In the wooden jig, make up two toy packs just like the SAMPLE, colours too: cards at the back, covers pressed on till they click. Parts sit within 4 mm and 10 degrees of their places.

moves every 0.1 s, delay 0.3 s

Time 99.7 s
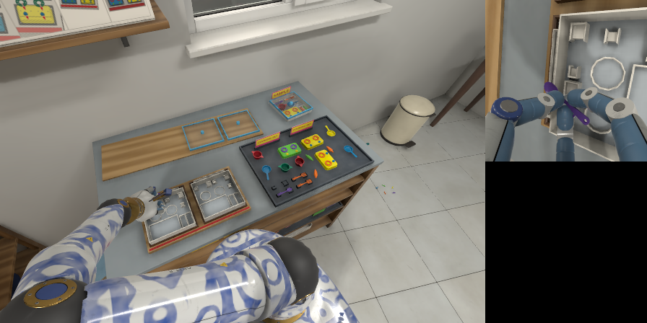C552 R422678342502582557495557418006t500489645i510504646m490505646e447575249

R483511549e486522541
R488522535
R493530520
R496529508
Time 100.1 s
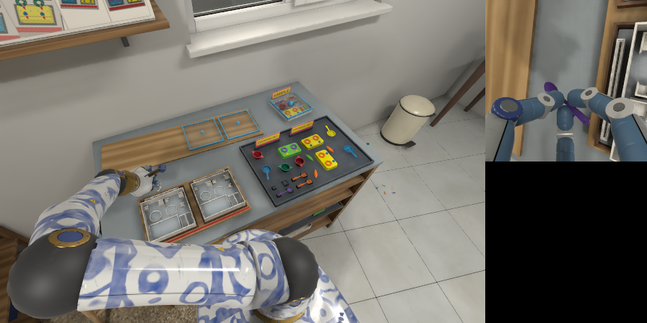C552 R415676362503582557496557418006t500489645i510504646m490505646e441579266

R499524502
R500516499
R501510500
R500505500
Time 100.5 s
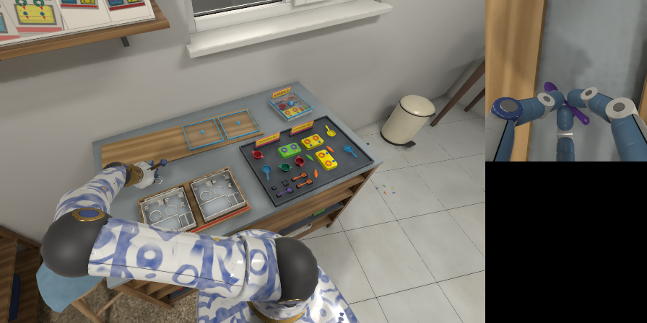C552 R411687372503582557496557418006t500489645i510504646m490505646e437589276

hold
R500501499t500499500i499501499m502500499
Rt500497501i501502500m499502500
R500500500t500496501i502503500m497503500
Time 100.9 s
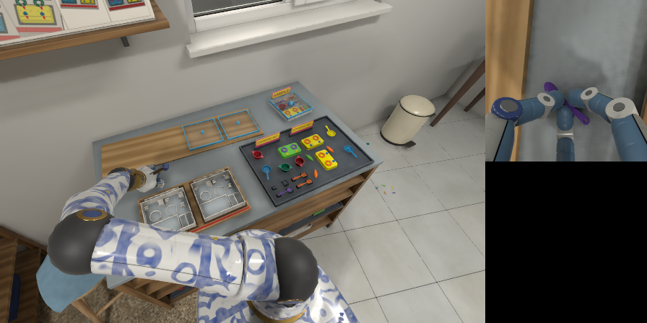C552 R411692373503582558496558418006t500489645i510504646m490505646e436592277

Ri502502501
hold
hold
hold
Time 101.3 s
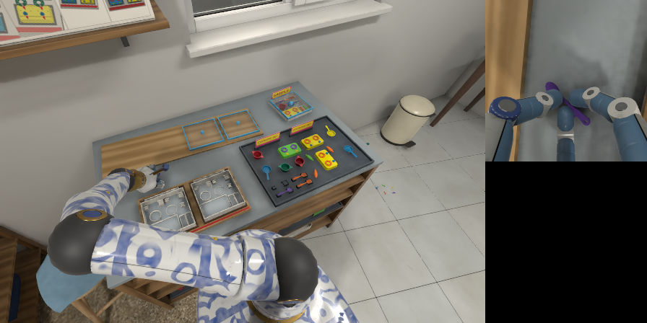C552 R411692372502582558496558418010t500486646i511506646m489506646e436592277

R500486500i499500499
R503471500500502501500t500503499i495497498m504498499
R515465500498504501500t500501500i499500500m501500500e510472495
R530467501497506501500t500502499i497498499m502499499
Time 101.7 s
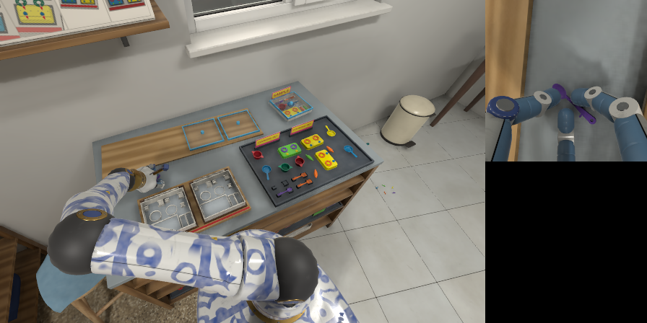C552 R411692372502582558496558418014t500485646i513507647m487507646e436592277

R545479502497509502500t500499501i502501501m499500501
R557491502497510502500
R562498502496511501500
R563500501496512501500e516479517
